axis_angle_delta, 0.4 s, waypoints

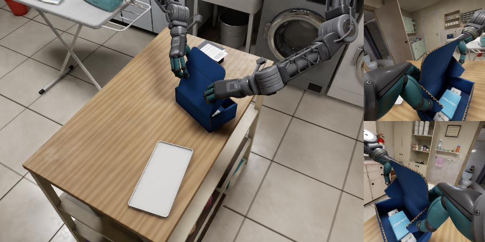R 519 -151 1000, 16 44 -88, 98 5 20, 45, tips 15 16 124, 21 77 125, 4 76 125, -13 76 122. L 599 -4 1000, -28 -37 -89, -50 84 -19, 46, tips 14 -16 125, 21 -77 125, 4 -77 125, -12 -77 122. Base. Camera 1414 237 1837, -59 -28 -76, -41 91 -1

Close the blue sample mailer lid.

right position: -2.7 1.1 -3.2; rotation: -0.67 -0.33 0.66 5.2; gripper: 3.7; thumb: 0.0 0.8 0.0; index: 0.0 -0.4 0.0; middle: 0.0 -0.2 0.0; ring: 0.0 -0.5 0.0
left position: -2.3 1.6 -3.1; rotation: 0.09 -0.76 -0.65 5.2; gripper: 4.3; thumb: 0.2 -0.2 -0.1; index: 0.0 0.0 0.0; middle: 0.0 0.0 -0.1; ring: 0.0 0.0 0.0
base: 0.0 0.0 0.0
